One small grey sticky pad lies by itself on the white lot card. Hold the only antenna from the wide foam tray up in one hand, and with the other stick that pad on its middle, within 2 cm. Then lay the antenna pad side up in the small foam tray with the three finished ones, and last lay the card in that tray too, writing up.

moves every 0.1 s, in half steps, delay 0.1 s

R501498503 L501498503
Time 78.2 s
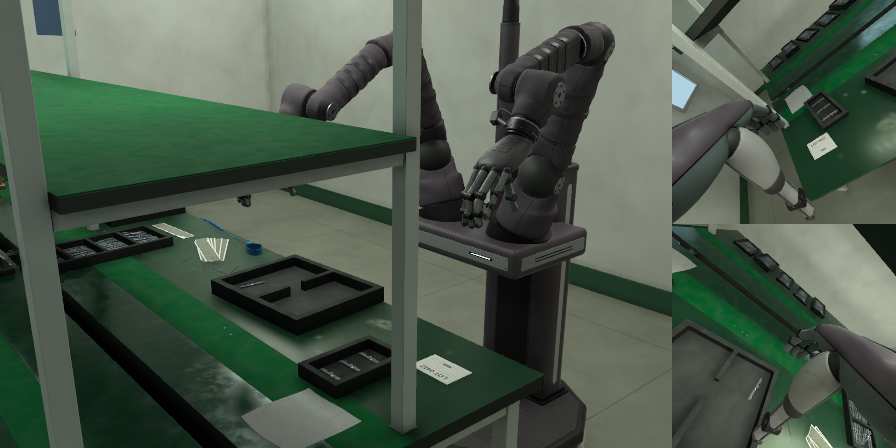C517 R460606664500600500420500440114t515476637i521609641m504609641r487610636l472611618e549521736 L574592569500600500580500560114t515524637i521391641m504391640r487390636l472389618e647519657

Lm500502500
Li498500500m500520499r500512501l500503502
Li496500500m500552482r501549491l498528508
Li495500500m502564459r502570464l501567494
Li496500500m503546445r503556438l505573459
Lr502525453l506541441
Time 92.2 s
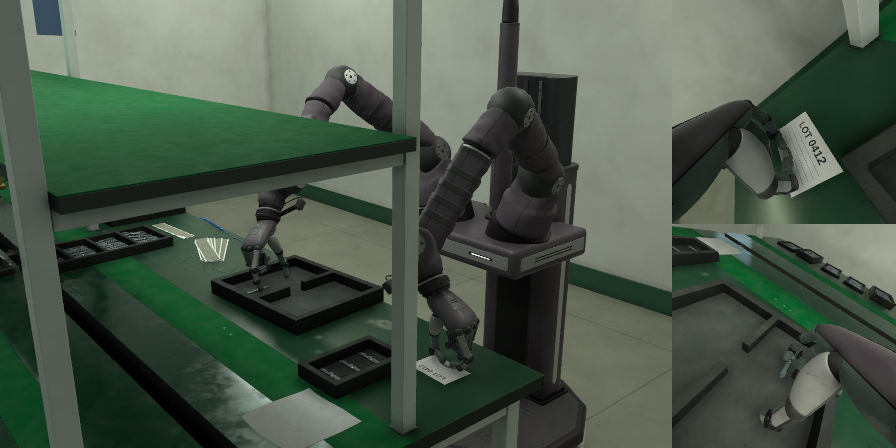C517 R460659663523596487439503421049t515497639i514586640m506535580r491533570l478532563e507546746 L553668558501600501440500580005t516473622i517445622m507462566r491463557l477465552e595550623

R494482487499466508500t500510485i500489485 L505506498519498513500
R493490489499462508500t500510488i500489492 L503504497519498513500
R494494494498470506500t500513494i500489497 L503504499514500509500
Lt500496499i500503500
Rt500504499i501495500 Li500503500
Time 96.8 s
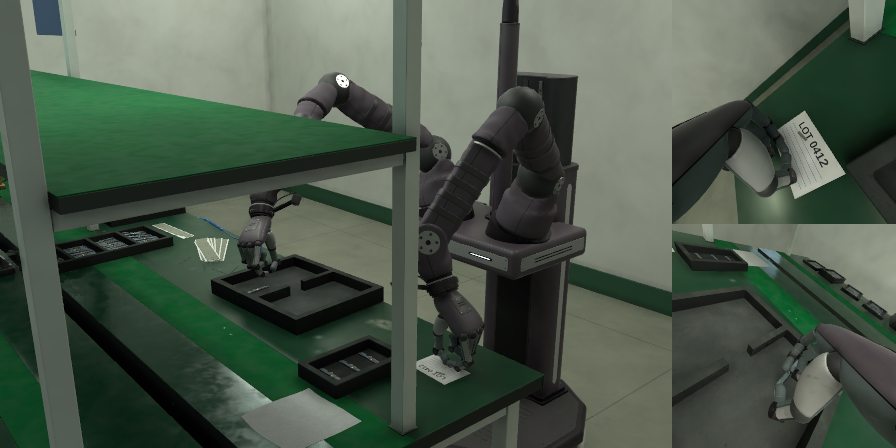C517 R458656661521597491458501409009t516523621i516561623m507535580r491533570l478532563e502551751 L554667558493599512441487579000t517466621i518454621m507464571r491466563l478467557e599550621

hold
hold
hold
hold
hold
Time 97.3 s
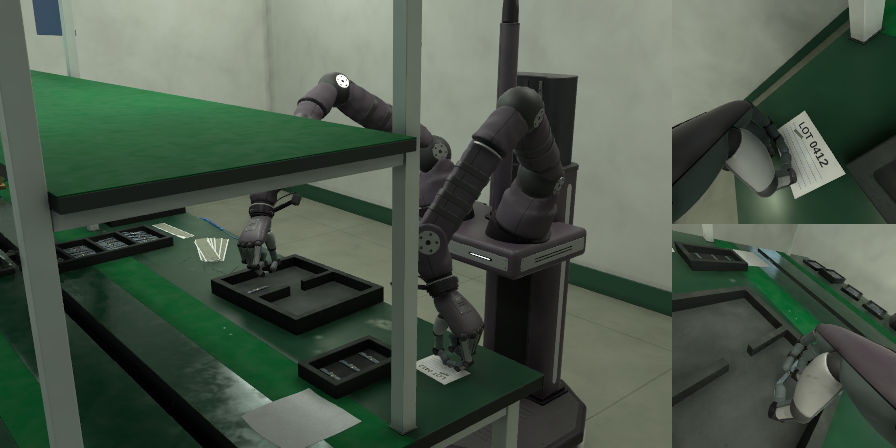C517 R458656661521597491458500409009t516523621i516561623m507535580r491533570l478532563e502551751 L554667558493599512441487579000t517466621i518454621m507464571r491466563l478467557e599550621

hold
hold
hold
hold
hold
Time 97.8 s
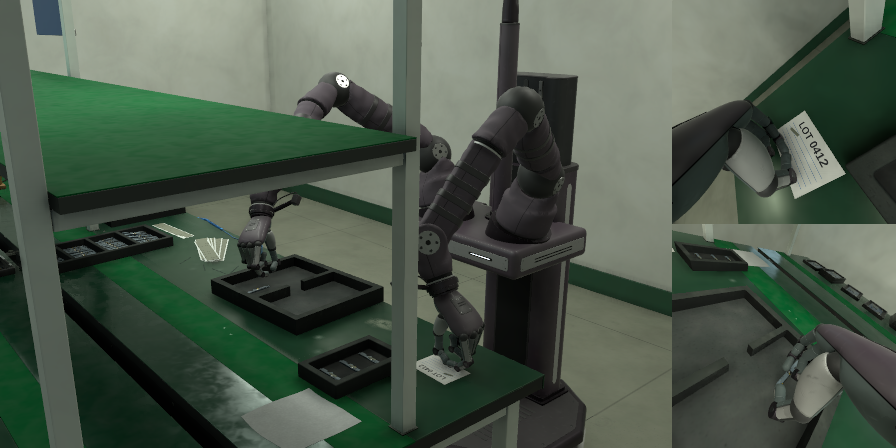C517 R458656661521597491458500409009t516523621i516561623m507535580r491533570l478532563e502551751 L554667558493599512441487579000t517466621i518454621m507464571r491466563l478467557e599550621

hold
hold
hold
hold
hold
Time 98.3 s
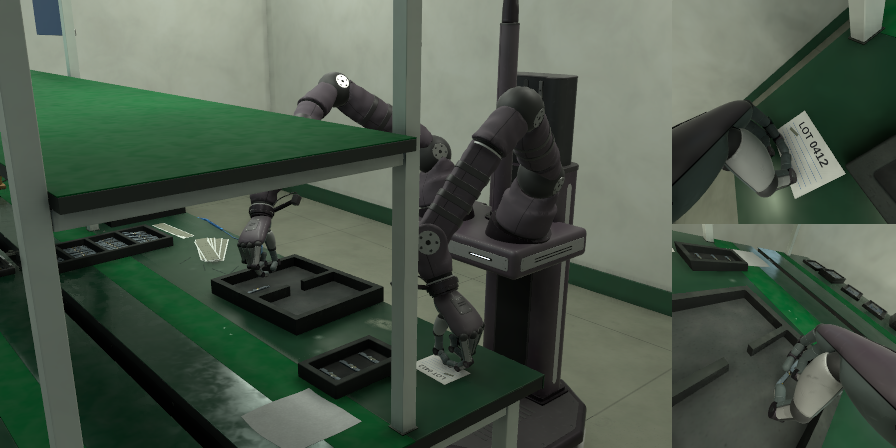C517 R458656661521597491458500409009t516523621i516561623m507535580r491533570l478532563e502551751 L554667558493599512441487579000t517466621i518454621m507464571r491466563l478467557e599550621

hold
hold
hold
hold
hold
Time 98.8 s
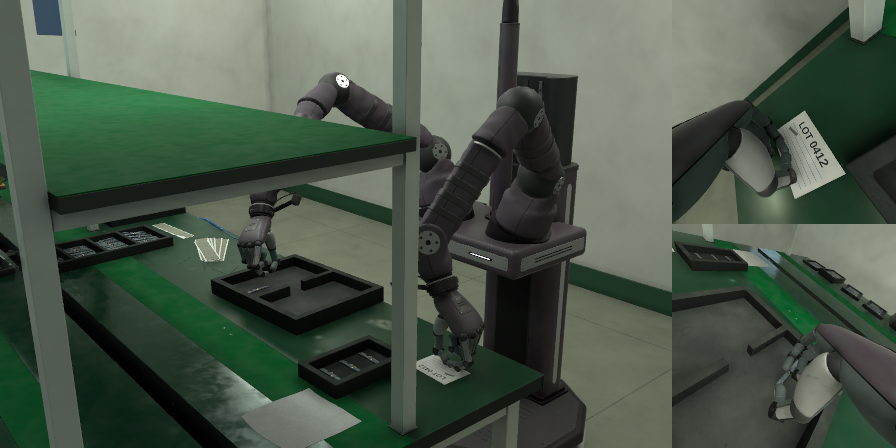C517 R458656661521597491458500409009t516523621i516561623m507535580r491533570l478532563e502551751 L554667558493599512441487579000t517466621i518454621m507464571r491466563l478467557e599550621

hold
hold
hold
hold
hold
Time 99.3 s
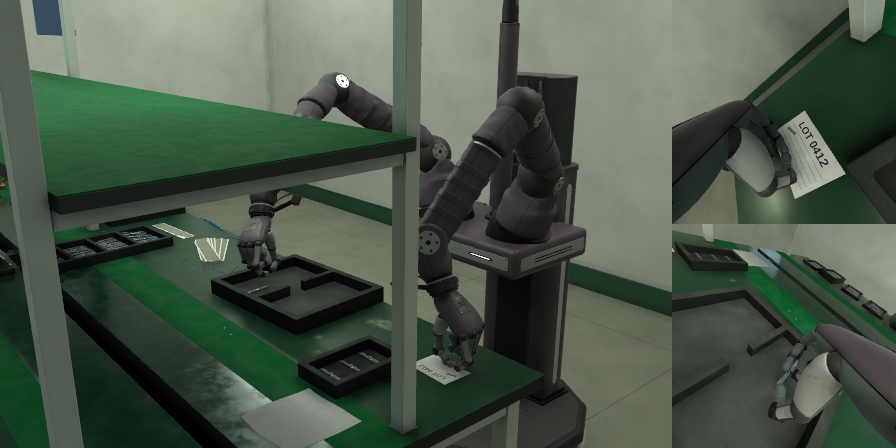C517 R458656661521597491458500409009t516523621i516561623m507535580r491533570l478532563e502551751 L554667558493599512441487579000t517466621i518454621m507464571r491466563l478467557e599550621

hold
hold
hold
hold
hold
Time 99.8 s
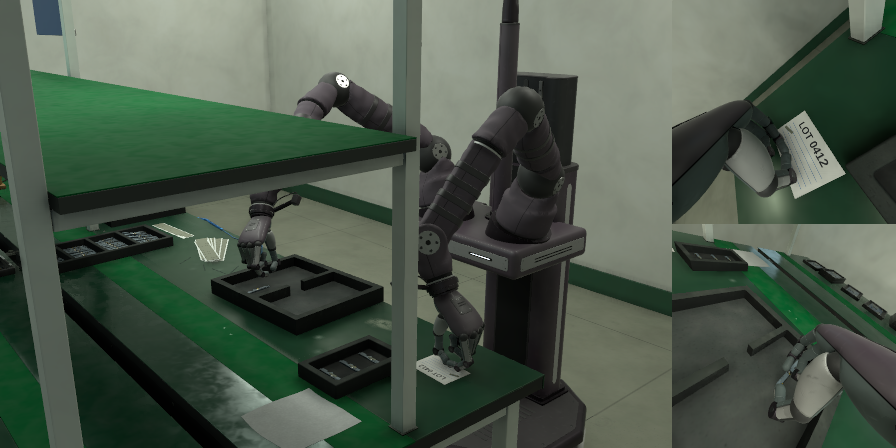C517 R458656661521597491458500409009t516523621i516561623m507535580r491533570l478532563e502551751 L554667558493599512441487579000t517466621i518454621m507464571r491466563l478467557e599550621

hold
hold
hold
hold
hold
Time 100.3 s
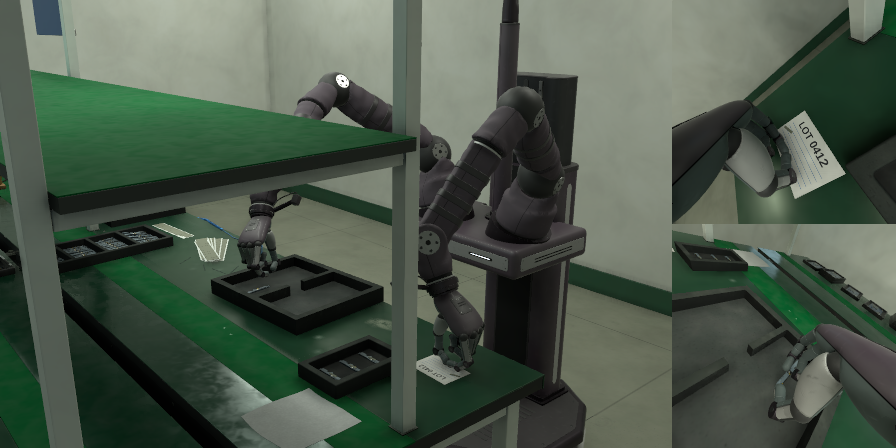C517 R458656661521597491458500409009t516523621i516561623m507535580r491533570l478532563e502551751 L554667558493599512441487579000t517466621i518454621m507464571r491466563l478467557e599550621

hold
hold
hold
hold
hold
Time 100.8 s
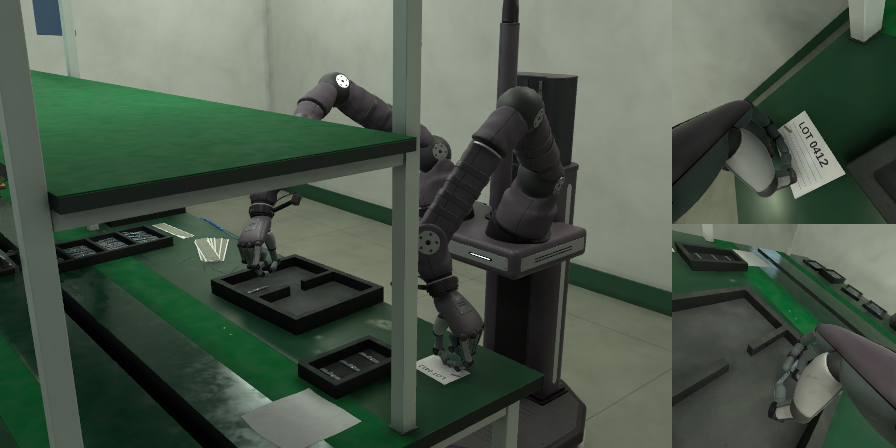C517 R458656661521597491458500409009t516523621i516561623m507535580r491533570l478532563e502551751 L554667558493599512441487579000t517466621i518454621m507464571r491466563l478467557e599550621

hold
hold
hold
hold
hold
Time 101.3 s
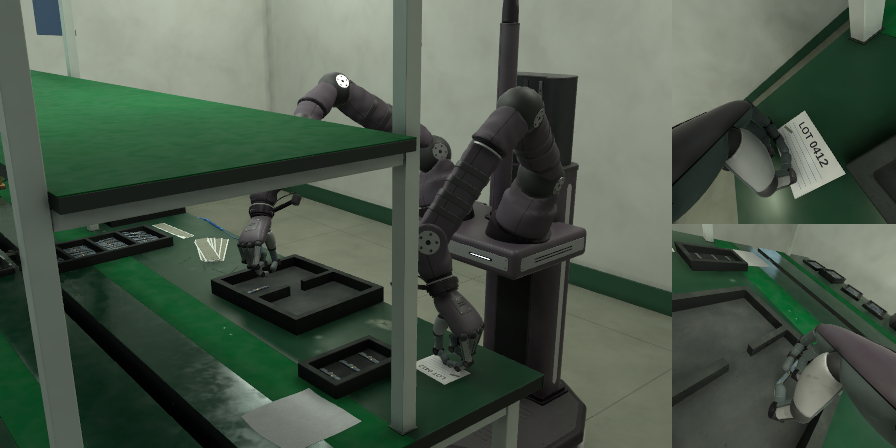C517 R458656661521597491458500409009t516523621i516561623m507535580r491533570l478532563e502551751 L554667558493599512441487579000t517466621i518454621m507464571r491466563l478467557e599550621

hold
hold
hold
hold
hold
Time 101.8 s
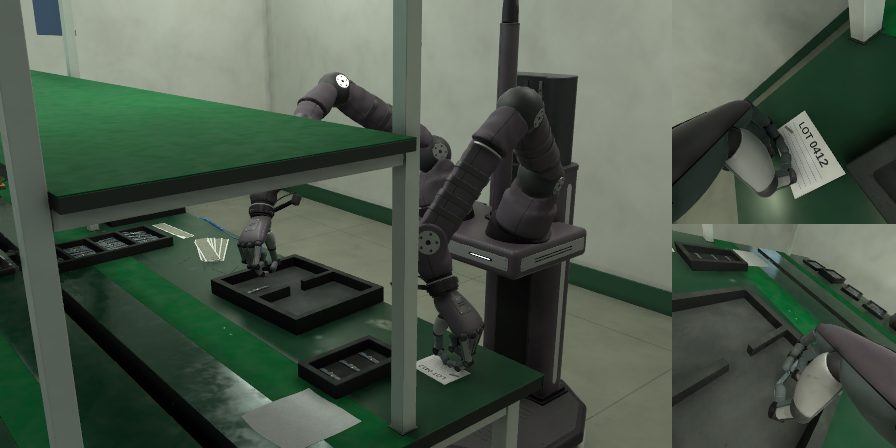C517 R458656661521597491458500409009t516523621i516561623m507535580r491533570l478532563e502551751 L554667558493599512441487579000t517466621i518454621m507464571r491466563l478467557e599550621

hold
hold
hold
hold
hold
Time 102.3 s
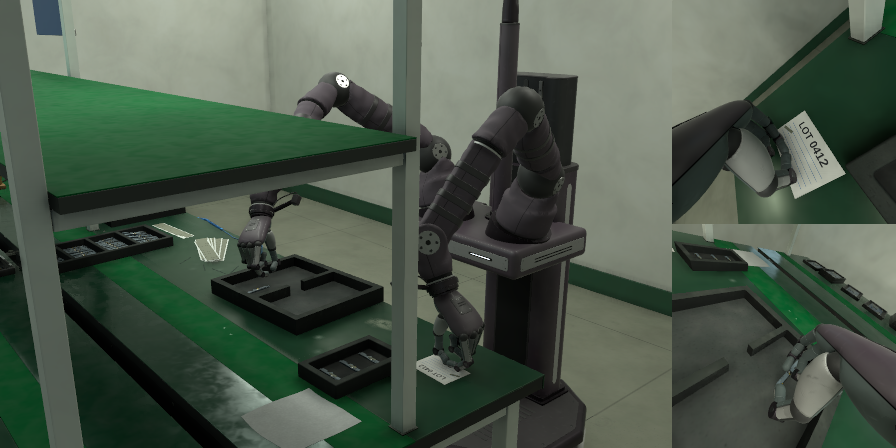C517 R458656661521597491458500409009t516523621i516561623m507535580r491533570l478532563e502551751 L554667558493599512441487579000t517466621i518454621m507464571r491466563l478467557e599550621

hold
hold
hold
hold
hold
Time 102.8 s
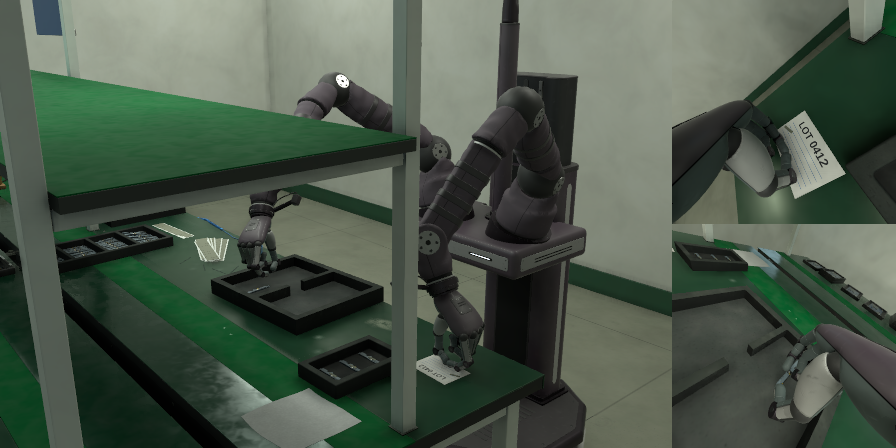C517 R458656661521597491458500409009t516523621i516561623m507535580r491533570l478532563e502551751 L554667558493599512441487579000t517466621i518454621m507464571r491466563l478467557e599550621

hold
hold
hold
hold
hold
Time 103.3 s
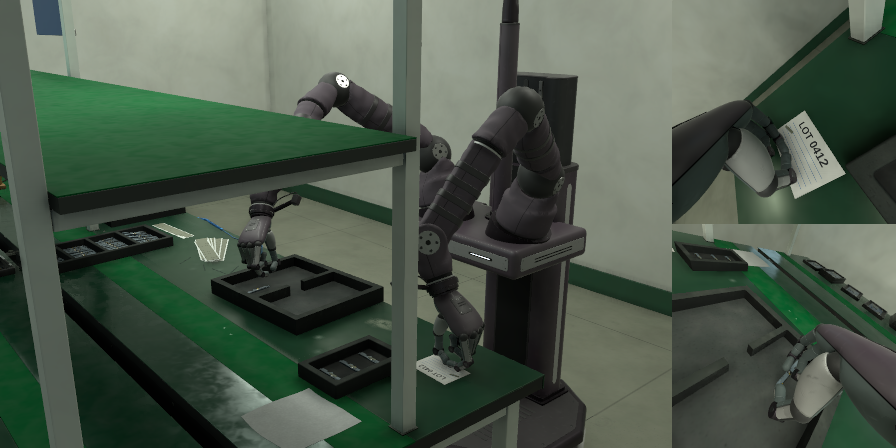C517 R458656661521597491458500409009t516523621i516561623m507535580r491533570l478532563e502551751 L554667558493599512441487579000t517466621i518454621m507464571r491466563l478467557e599550621

hold
hold
hold
hold
hold
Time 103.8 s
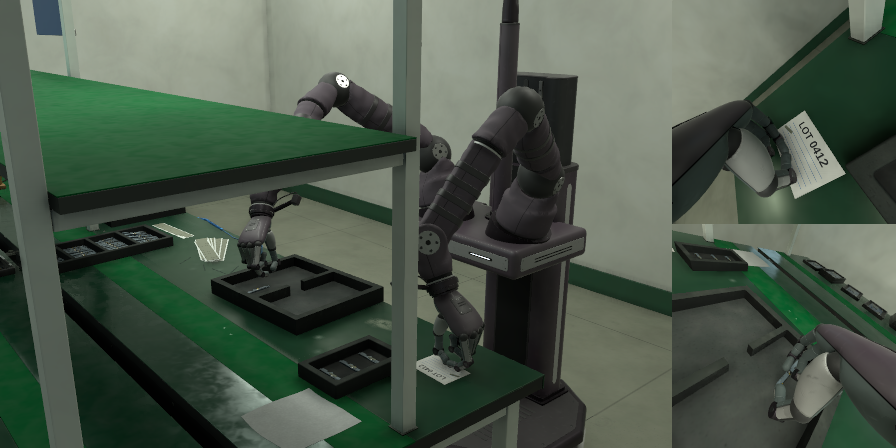C517 R458656661521597491458500409009t516523621i516561623m507535580r491533570l478532563e502551751 L554667558493599512441487579000t517466621i518454621m507464571r491466563l478467557e599550621

hold
hold
hold
hold
hold
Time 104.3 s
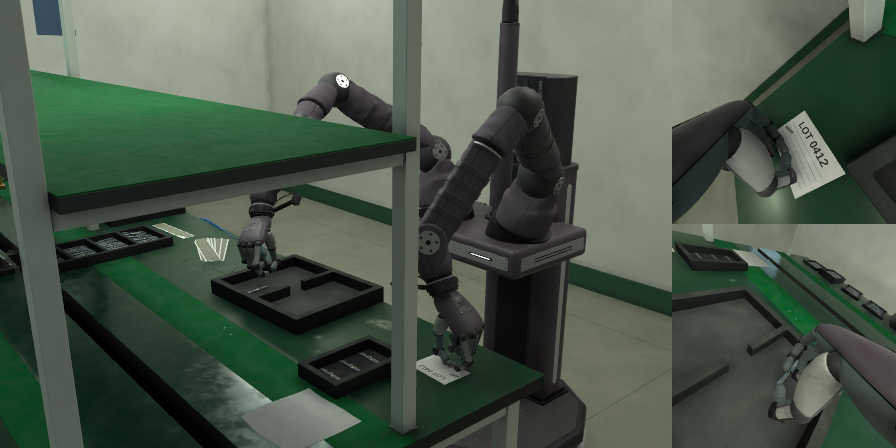C517 R458656661521597491458500409009t516523621i516561623m507535580r491533570l478532563e502551751 L554667558493599512441487579000t517466621i518454621m507464571r491466563l478467557e599550621

hold
hold
hold
hold
hold
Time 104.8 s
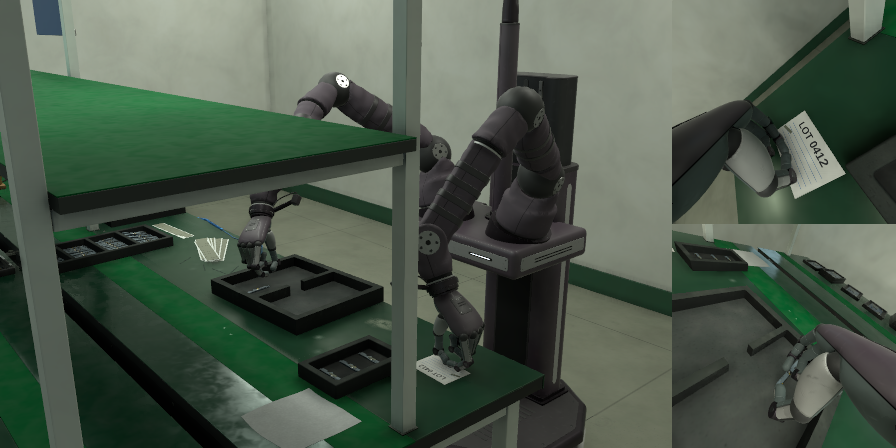C517 R458656661521597491458500409009t516523621i516561623m507535580r491533570l478532563e502551751 L554667558493599512441487579000t517466621i518454621m507464571r491466563l478467557e599550621

hold
hold
hold
hold
hold
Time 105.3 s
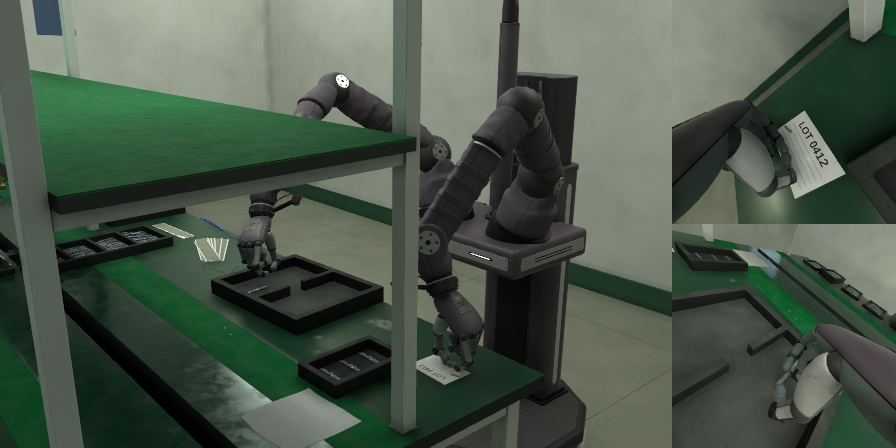C517 R458656661521597491458500409009t516523621i516561623m507535580r491533570l478532563e502551751 L554667558493599512441487579000t517466621i518454621m507464571r491466563l478467557e599550621

hold
hold
hold
hold
hold
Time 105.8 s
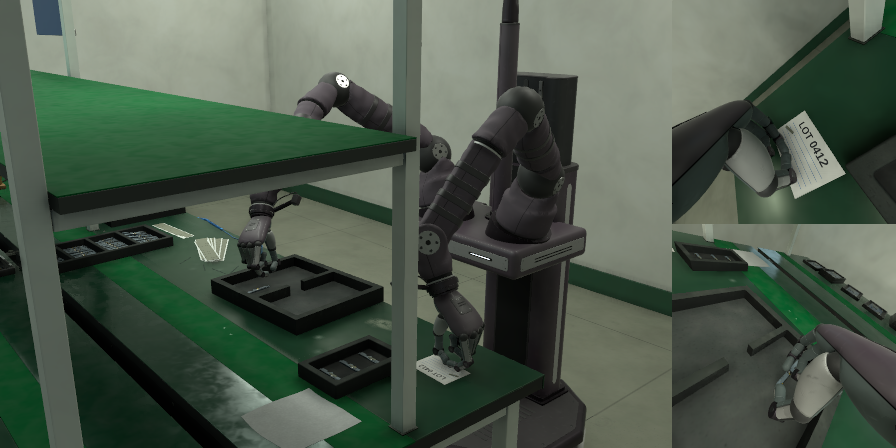C517 R458656661521597491458500409009t516523621i516561623m507535580r491533570l478532563e502551751 L554667558493599512441487579000t517466621i518454621m507464571r491466563l478467557e599550621

hold
hold
hold
hold
hold
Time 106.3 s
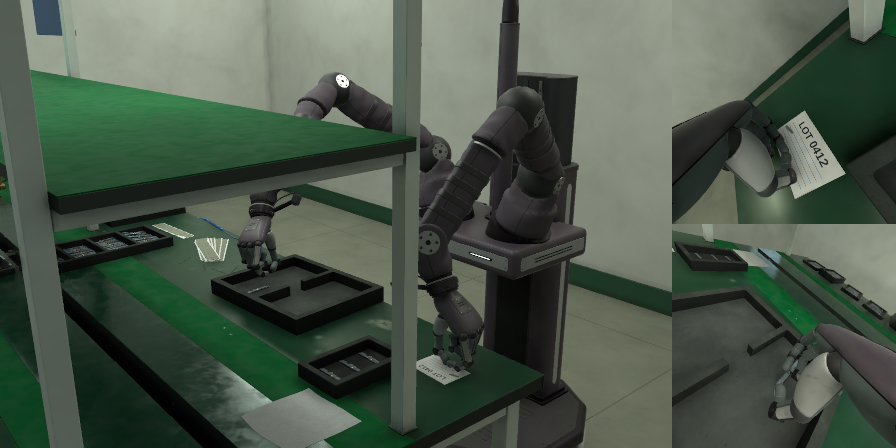C517 R458656661521597491458500409009t516523621i516561623m507535580r491533570l478532563e502551751 L554667558493599512441487579000t517466621i518454621m507464571r491466563l478467557e599550621

hold
hold
hold
hold
hold
